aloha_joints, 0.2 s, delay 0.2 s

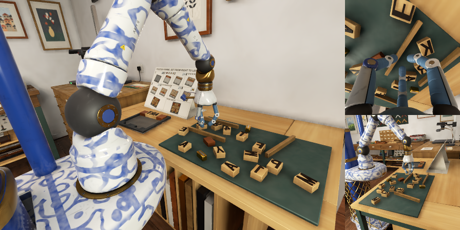R joints -10 29 -8 109 7 42 -5, 499 28 68, 1 1 -100, 100 6 1, 25, tips 0 -21 146, 18 10 146, -18 10 146. Torso joints 499. Base. Camera -40 -371 372, 62 70 -36, 73 -68 -7
[-0.181, 0.509, -0.147, 1.907, 0.115, 0.727, -0.090, 0.18, 0.000, -0.021, 0.146, 0.018, 0.010, 0.146, -0.018, 0.010, 0.146, 0.499, 0.000, 0.000, 0.000]

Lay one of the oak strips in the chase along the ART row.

[-0.177, 0.515, -0.153, 1.911, 0.111, 0.717, -0.092, 0.18, 0.000, -0.021, 0.146, 0.018, 0.010, 0.147, -0.018, 0.010, 0.147, 0.499, 0.000, 0.000, 0.000]
